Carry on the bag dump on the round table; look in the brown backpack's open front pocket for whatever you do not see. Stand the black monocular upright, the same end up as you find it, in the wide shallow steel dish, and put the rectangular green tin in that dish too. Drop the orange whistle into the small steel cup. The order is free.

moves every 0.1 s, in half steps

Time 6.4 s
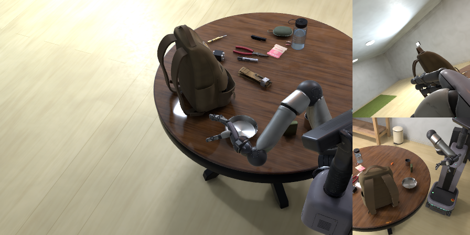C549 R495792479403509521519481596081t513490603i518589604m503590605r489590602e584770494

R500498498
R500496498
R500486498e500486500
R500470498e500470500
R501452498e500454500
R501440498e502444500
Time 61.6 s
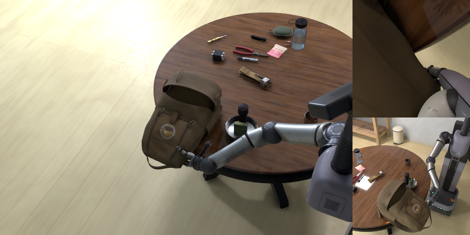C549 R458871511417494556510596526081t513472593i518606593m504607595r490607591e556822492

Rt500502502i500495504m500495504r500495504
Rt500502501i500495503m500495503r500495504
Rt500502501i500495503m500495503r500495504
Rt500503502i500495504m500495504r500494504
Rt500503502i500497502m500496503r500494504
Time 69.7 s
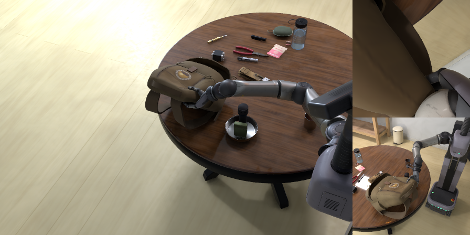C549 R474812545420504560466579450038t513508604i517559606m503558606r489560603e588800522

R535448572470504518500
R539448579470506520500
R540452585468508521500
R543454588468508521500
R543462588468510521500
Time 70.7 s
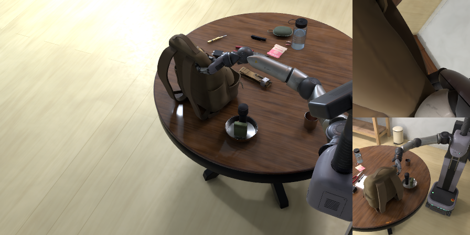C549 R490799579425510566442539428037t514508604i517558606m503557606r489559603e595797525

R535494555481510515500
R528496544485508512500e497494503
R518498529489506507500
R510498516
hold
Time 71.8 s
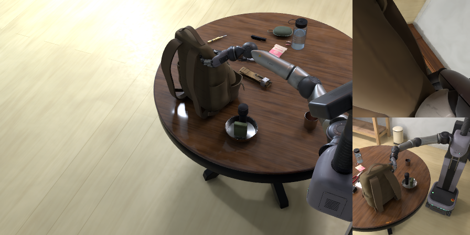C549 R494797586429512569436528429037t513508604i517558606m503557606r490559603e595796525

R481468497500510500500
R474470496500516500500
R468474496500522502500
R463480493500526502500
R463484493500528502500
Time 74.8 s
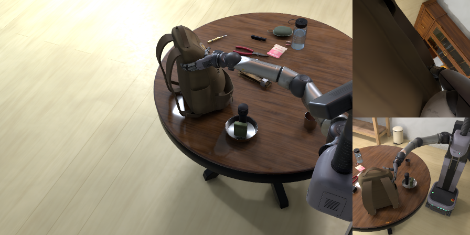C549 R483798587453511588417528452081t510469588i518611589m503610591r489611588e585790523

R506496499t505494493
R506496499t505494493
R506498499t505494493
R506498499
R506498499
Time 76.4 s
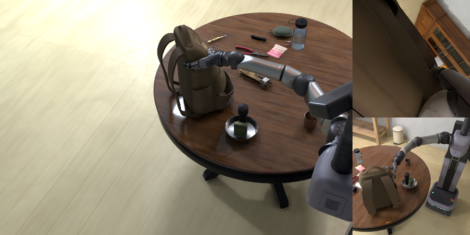C549 R486798588453511588417528452081t513469588i518610589m503610591r489611588e589790524

hold
hold
R505496488
R511496479i500500501
R516496465
R521494453
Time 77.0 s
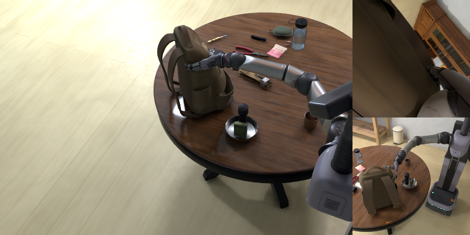C549 R488798585453511588417528452081t513468589i518610590m503610591r489611588e592790524

R523492447
R525492444
R525494444i500500499
R525494444
R528490441
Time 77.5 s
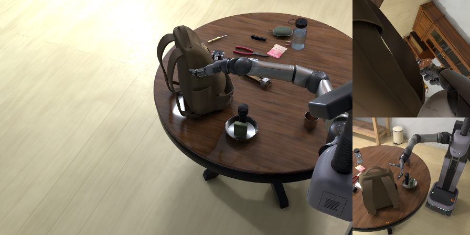C549 R492797576453511588417528452081t513468589i518610590m503610591r489611588e601790526

R531488436
R537486428
R544484423
R549482417
R550480415
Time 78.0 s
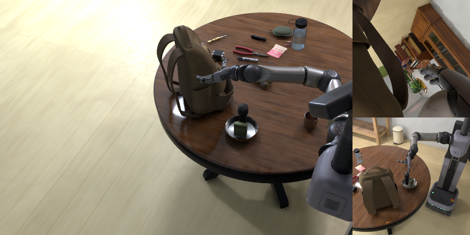C549 R500794562453511588417528452081t513468589i518610589m503610591r489611588e612790526

R546482420
R541482427
R535486442
R527488452
R517494469
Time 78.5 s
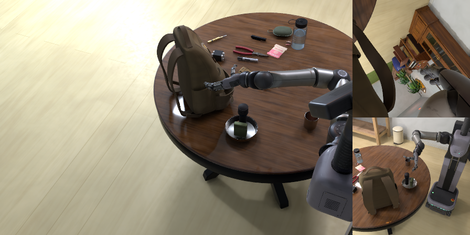C549 R509791548453511588417528452081t513468589i518610589m503610591r489611588e620789525

R508496483
hold
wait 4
R498500499
hold
hold
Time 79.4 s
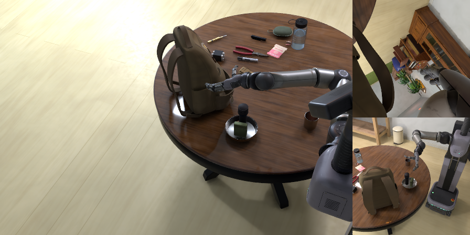C549 R509791546453511588417528452081t513468589i518610589m503610591r489611588e621789525

R499500496
hold
hold
hold
hold
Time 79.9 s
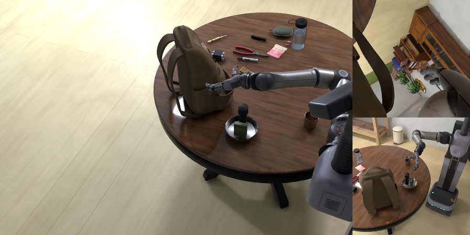C549 R509791546453511588417528452081t513468589i518610589m503610591r489611588e621789525

hold
hold
hold
hold
hold
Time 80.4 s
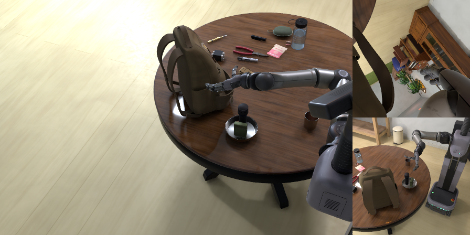C549 R509791546453511588417528452081t513468589i518610589m503610591r489611588e621789525

done
